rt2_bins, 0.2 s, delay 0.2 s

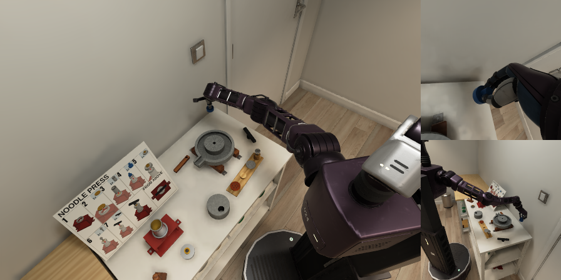R 297 -738 174, 0 0 -100, -5 -100 0, 11, tips 13 26 104, 20 49 105, 6 49 105, -9 35 48, -18 35 43. Base. Camera 371 169 1097, -4 -59 -80, -99 15 -7

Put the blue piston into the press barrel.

0 128 128 144 128 128 128 255 128 128 128 128 128 128 128 128 128 128 128 128 128 128 128 128 128 128
